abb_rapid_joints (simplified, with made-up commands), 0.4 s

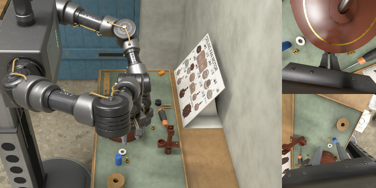R joints 108 38 -115 125 -70 4 55, 435 -254 209, 0 0 -100, -86 -50 0, 46. L joints 87 -19 -119 66 -63 9 -47, 483 -96 70, 0 0 -100, 71 71 0, 8. Torso joints 819. Base. Camera 405 -1148 1294, 5 73 -69, 100 -4 4
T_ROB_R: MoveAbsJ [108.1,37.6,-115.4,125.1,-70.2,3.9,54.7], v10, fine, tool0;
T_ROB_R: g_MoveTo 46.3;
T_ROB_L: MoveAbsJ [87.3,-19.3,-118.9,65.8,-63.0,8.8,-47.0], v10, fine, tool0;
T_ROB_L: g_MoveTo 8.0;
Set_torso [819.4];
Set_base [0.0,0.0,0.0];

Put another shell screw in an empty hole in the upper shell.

T_ROB_L: MoveAbsJ [87.3,-19.4,-118.9,65.7,-63.0,8.8,-47.1], v10, fine, tool0;
T_ROB_L: g_MoveTo 21.0;
